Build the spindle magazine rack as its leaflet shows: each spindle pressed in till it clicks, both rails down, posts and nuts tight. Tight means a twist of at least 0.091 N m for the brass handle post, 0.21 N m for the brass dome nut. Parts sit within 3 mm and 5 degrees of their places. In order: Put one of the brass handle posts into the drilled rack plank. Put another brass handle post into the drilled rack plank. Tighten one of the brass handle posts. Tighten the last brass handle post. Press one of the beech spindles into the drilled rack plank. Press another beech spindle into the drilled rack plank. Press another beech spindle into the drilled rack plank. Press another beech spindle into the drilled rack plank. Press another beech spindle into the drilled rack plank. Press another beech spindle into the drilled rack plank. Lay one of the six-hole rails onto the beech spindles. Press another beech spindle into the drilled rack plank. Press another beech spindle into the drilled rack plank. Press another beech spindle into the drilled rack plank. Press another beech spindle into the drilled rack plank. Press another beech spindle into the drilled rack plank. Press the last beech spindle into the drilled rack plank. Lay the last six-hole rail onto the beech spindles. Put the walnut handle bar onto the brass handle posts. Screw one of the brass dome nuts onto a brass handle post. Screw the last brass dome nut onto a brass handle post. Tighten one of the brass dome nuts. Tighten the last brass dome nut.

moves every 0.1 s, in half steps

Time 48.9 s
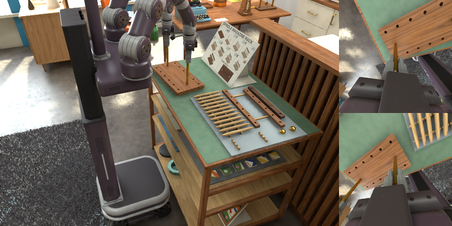C538 R529680598501600500497500400014e502575554 L500681655500600499476499403014e474564628

R499498496498616501500 L499498498501616502500
R498498494498614501500 L499498498503614500500
R498498494498614501500 L499498498503614500500
R499498496498616501500 L502496499501616502500
R499498496498616501500 L500496497501616502500
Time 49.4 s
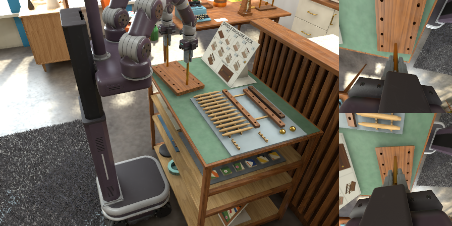C538 R529680598500600500412500452014e502575554 L500681655500600500404500471014e475564628

R499498496498616501500 L499496498503616500500
R499498496500616500500 L497496497503614500500
R499498496500608500510 L499496498501608502510
R499498496498568501500 L499496498503568500509
R499498496500516500500 L497498497503516500500
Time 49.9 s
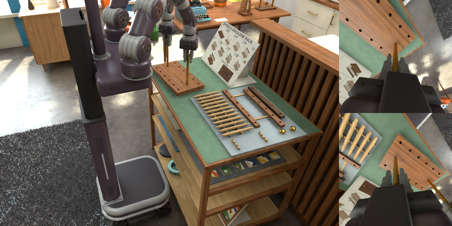C538 R529680598500600500405500531024e502575554 L500681655500600500413500550023e475564628

R497498497500456500500 L497498497500456500500
R497498500501410502500 L499498498500410500500
R497498500501388502500 L499498498502388499500
R499498498501386502500 L497498497502386499500
R499498496500384500500 L499498496500384500500
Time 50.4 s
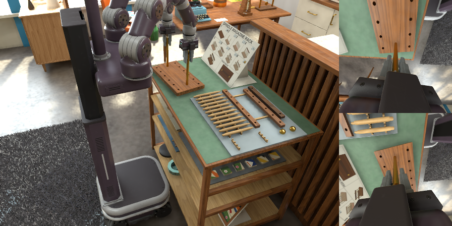C538 R529680598499600500413499450024e502576554 L500681655500600500405500469023e474564628

R499498496500386500500 L500498497500386500500
R497498497501384502500 L499498498500384500500
R499498498501384502500 L497498497502384499500
R500498497501386502500 L497498497502386499500
R500498497501386502500 L499498496499386498500
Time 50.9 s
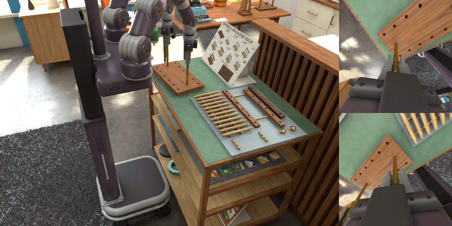C538 R529680598500600499499499400024e502576554 L500681655500600501478500403023e474564628

R497498497500386500500 L500496497499384498500
R499498498502384499500 L499498498500384500500
R499498498501384502500 L497498497500386500500
R499498496501384502500 L497498497500384500500
R499498496500386500500 L500496497502386499500
